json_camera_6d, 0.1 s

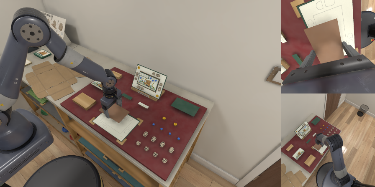R -149 92 907, 2 72 69, -59 57 -58, 91. Base. Camera 764, -1 -72 -69
{"arm": {"position": [-0.149, 0.092, 0.907], "rotation": [0.808, 0.400, -0.433, -0.589, 0.567, -0.576], "gripper": 0.091}, "base": [0.000, 0.000, 0.000]}

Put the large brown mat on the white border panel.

{"arm": {"position": [-0.140, 0.124, 0.891], "rotation": [0.807, 0.397, -0.437, -0.590, 0.563, -0.579], "gripper": 0.088}, "base": [0.000, 0.000, 0.000]}
